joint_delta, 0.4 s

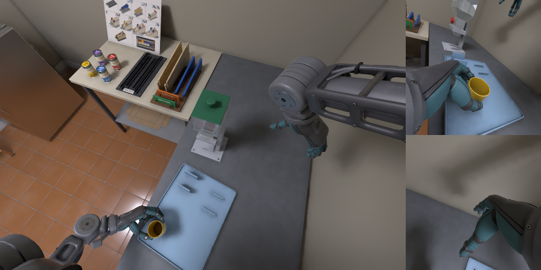R joints 134 12 -136 100 116 -82 162, 510 -133 371, 15 12 -98, -11 -99 -13, 96, tips 15 -12 123, 21 106 124, 4 106 125, -13 107 122. L joints -64 9 15 122 96 -58 -42, 129 178 74, -13 -82 -55, -99 16 0, 49, tips 15 -12 125, 24 -76 126, 6 -77 126, -10 -41 59. Torso joints 500. Base. Head 22 63. Camera 218 24 803, 42 17 -89, 38 -93 0

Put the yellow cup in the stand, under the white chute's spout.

R501500500500500499499500 L597558523487499534631485t501486499i499506499m500506499r500499497 T499 B500500500 E499500
